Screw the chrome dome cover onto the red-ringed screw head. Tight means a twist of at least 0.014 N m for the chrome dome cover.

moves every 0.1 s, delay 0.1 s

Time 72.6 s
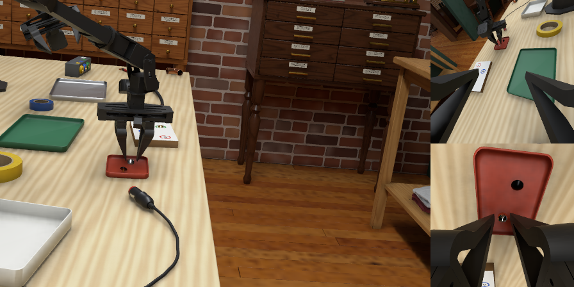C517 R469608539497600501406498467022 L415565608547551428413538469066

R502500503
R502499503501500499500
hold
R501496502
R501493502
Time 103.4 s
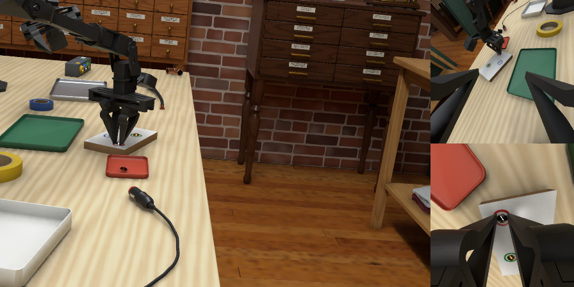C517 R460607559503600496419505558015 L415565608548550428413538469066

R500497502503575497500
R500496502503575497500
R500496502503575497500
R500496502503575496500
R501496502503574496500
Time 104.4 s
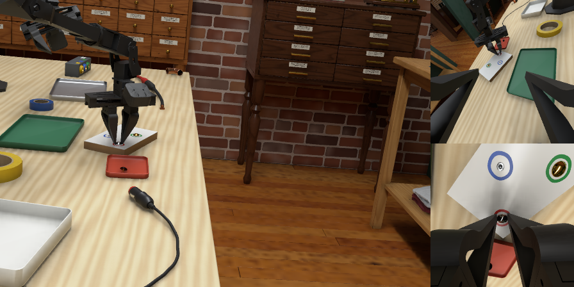C517 R459607559503600495593499536015 L415565608548550428413538469066

R501496503503560497500
R500495503503545497500
R500489503503527497500
R499483503504514497509
R499482503
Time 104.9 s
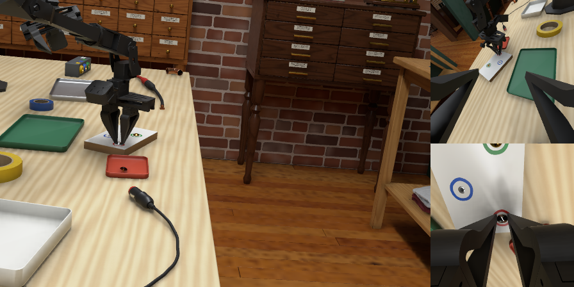C517 R459607559503600495594495467015 L415565608548550428413538469066

hold
hold
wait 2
R498477504
R497474503504497498500
R497473503504481499500
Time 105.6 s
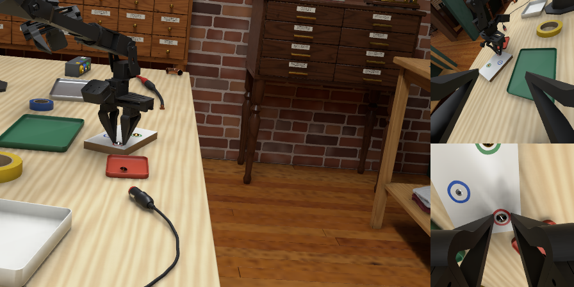C517 R459607559503600495593495464024 L415565608548550428413538469066

R498473503503462499500
R500474504502444500500
R500476504502435500500
R500476504501430500500
R501476505502428500500
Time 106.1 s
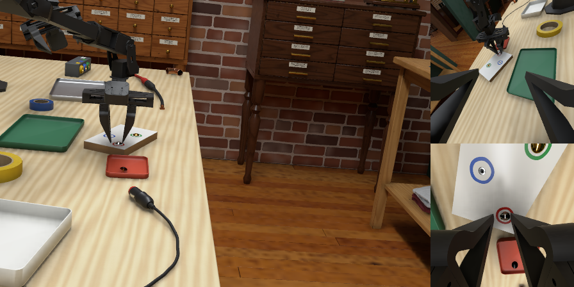C517 R458606558503600495593499536024 L415565608548550428413538469066

R501476505502428500500
R502476504502427500500
R502476504502428499500
R503476504502428499500
R503476504502428499500
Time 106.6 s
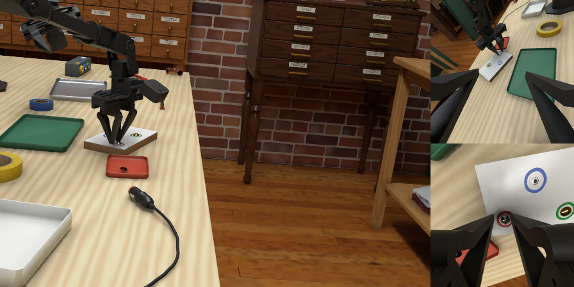C517 R458606558503600495517504598024 L415565608548550428413538469066

R503476505502428499500
R503476505502428499500
R503476504502428499500
R503476505502428499500
R503476505502428499500
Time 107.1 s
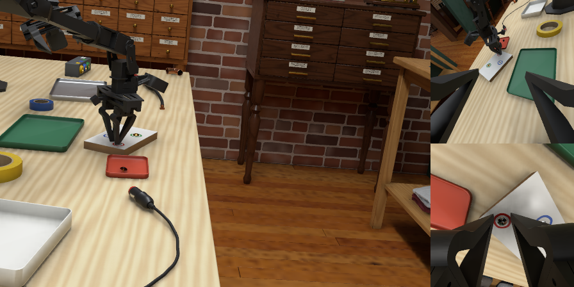C517 R458606558503600495424505565024 L415565608548550428413538469066

R503476505502427499500
R503476505502427499500
R503476505502428499500
R503476504502428499500
R503476505502428499500
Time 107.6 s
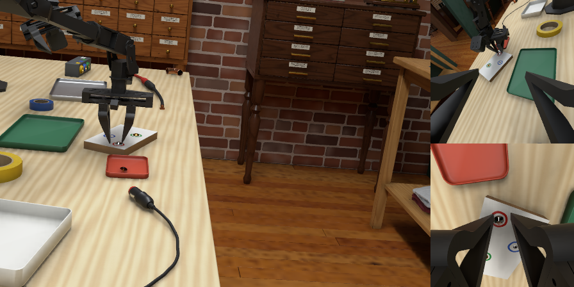C517 R458606558503600495406501467024 L415565608548550428413538469066

R503476505502428499500
R503476505501428499500
R503476505501428499500
R503476505501427500500
R503476505502427500500
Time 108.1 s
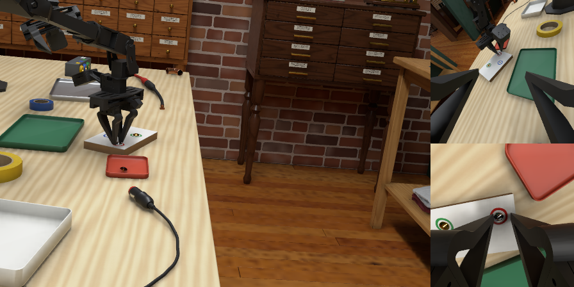C517 R458606558503600495480495402024 L415565608548550428413538469066

R503476506502427500500
R503479506502430500500
R503491504501438501500
R503504502500449502500
R503506502500467501500
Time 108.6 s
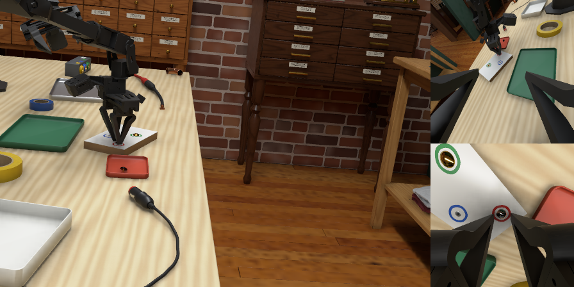C517 R458606558503600495568495427024 L415565608548550428413538469066

hold
R502501501
R502499501501498500496
R502498501
R503498500500500499496
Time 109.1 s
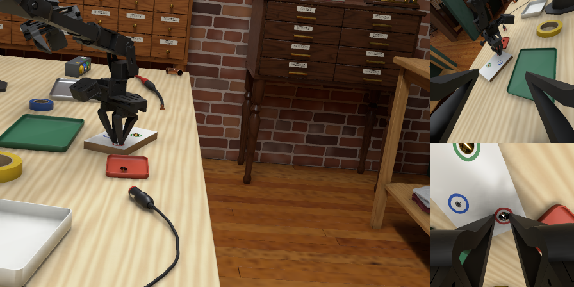C517 R458607559503600496578495438020 L415565608548550428413538469066

hold
R502498500500500499496
hold
hold
R502498501501500499497
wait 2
R502498501501513499500
